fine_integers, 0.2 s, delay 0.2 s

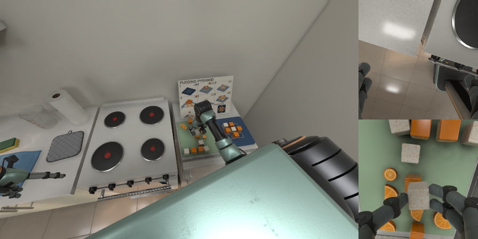R 445 -306 97, 1 -1 -100, 10 100 -1, 27, tips 0 -22 145, 12 22 146, -12 22 146. L 420 459 243, 0 0 -100, 0 -100 0, 126, tips 0 75 145, 12 -74 147, -12 -74 147. Base. Head -24 54. Camera 121 -27 790, 54 -24 -81, -41 -91 0
44511,-30567,9655,1521,31320,-119,2661,0,-2157,14521,1152,2193,14624,-1152,2236,14629,41963,45861,24334,31381,1,-24,12610,0,7514,14544,1151,-7409,14653,-1152,-7409,14653,0,0,0,-4194,9374

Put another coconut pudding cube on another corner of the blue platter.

39634,-41517,9700,2922,31271,-32,1194,0,-1892,14399,1151,1938,14553,-1152,2034,14581,41923,45728,24415,31407,3,-3,12610,0,7514,14544,1152,-7409,14653,-1151,-7409,14652,-10,-8,3,-4194,9374
